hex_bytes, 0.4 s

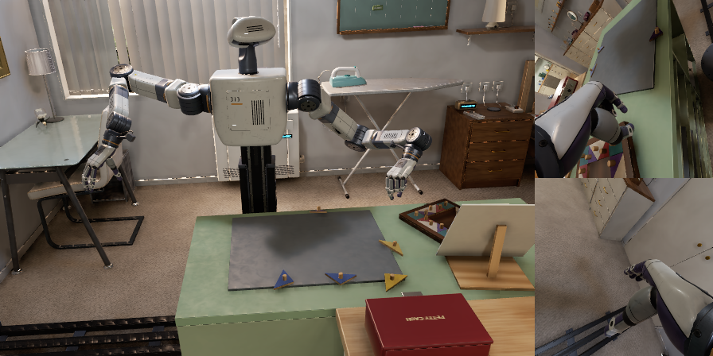R -619 663 1454, 0 100 0, -67 0 -74, 96, tips 15 -12 123, 21 106 124, 4 106 125, -13 107 122, -28 104 102. L 440 760 1458, 2 99 -15, 83 7 56, 13, tips 15 -27 124, 15 -66 126, 7 -44 74, -10 -41 66, -21 -39 59. Base. Camera 1684, -2 42 91, 100 4 0

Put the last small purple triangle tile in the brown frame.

800800800800800800000800800800800800800800800800800800800800800800B3C4AC7D084D74FB89DD8800800800800800800800800800800800800800800800800800800
